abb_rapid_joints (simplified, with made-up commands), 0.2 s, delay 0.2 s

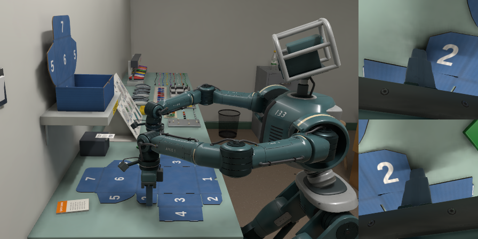R joints 92 31 -97 72 -89 87 -138, 565 -203 18, 0 -6 -100, -2 -100 6, 0. L joints 91 26 -96 68 91 -88 42, 572 177 17, -1 6 -100, -1 -100 -6, 0. Torso joints 267. Base. Camera 543 1200 627, -6 -95 -30, -100 5 2
T_ROB_R: MoveAbsJ [92.1,31.0,-96.7,72.5,-89.4,87.4,-137.6], v10, fine, tool0;
T_ROB_R: g_MoveTo 0.0;
T_ROB_L: MoveAbsJ [91.4,26.4,-96.0,68.5,90.6,-88.2,41.6], v10, fine, tool0;
T_ROB_L: g_MoveTo 0.0;
Set_torso [266.9];
Set_base [0.0,0.0,0.0];

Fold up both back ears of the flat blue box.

T_ROB_R: MoveAbsJ [95.1,28.8,-95.0,71.7,-87.3,90.9,-136.7], v150, fine, tool0;
T_ROB_L: MoveAbsJ [94.4,23.8,-93.9,67.1,92.2,-92.2,42.7], v150, fine, tool0;
Set_base [-0.2,-0.2,0.0];
